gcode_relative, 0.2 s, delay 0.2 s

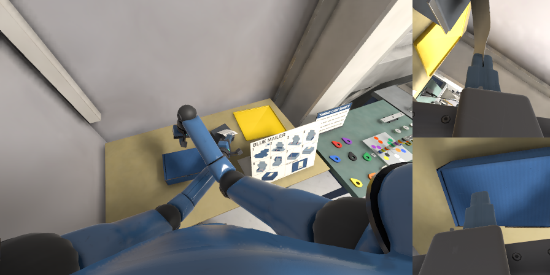R 553 73 1069, 7 22 -97, 14 -97 -21, 0. L 591 -192 1012, 86 -44 -25, 36 19 92, 0. Base. Head -6 56. Camera 102 -8 1759, 56 -6 -83, -10 -99 0

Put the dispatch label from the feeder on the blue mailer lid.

T1 G91 G1 X-0.2 Y0.4 Z0.5
T2 G91 G1 X-12.1 Y33.1 Z4.6 A-1.1 B-1.7 C-2.7 S0.0
